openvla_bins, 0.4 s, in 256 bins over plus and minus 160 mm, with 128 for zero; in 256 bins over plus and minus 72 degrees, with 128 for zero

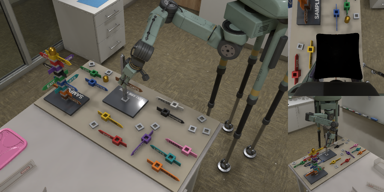R -89 -74 1296, -36 44 82, 58 -59 57, 33. Base. Camera 1802, 0 -70 -72

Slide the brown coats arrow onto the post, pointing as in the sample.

128 171 172 128 128 128 51 128 128 128
